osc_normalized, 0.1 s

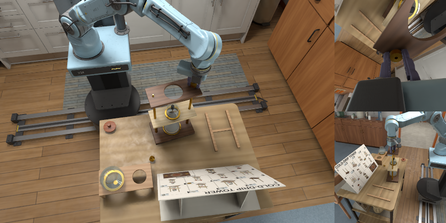R 518 466 1065, 0 0 -100, -50 -86 0, 23. Base. Camera 1002 275 1742, -49 8 -87, 15 99 0

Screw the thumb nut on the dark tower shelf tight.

[0.009, -0.012, 0.000, 0.003, -0.001, -0.326, 0.58, 0.000, 0.000, 0.000]
